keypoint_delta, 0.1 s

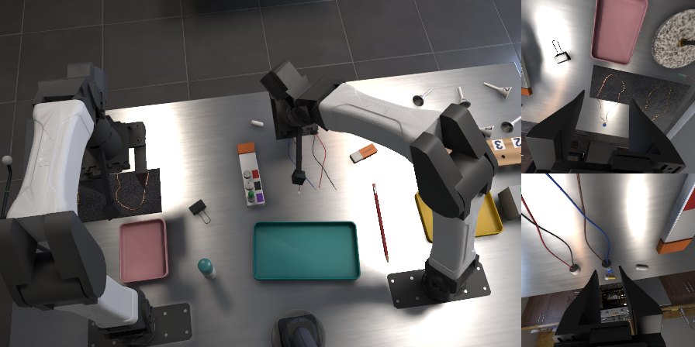R 67 866 460, -10 88 47, -98 -2 -18, 36. L -263 777 297, 3 100 1, -99 3 -14, 75. Camera 1751, 0 92 39, 100 0 0

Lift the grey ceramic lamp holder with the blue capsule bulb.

R501510501500500499500501497
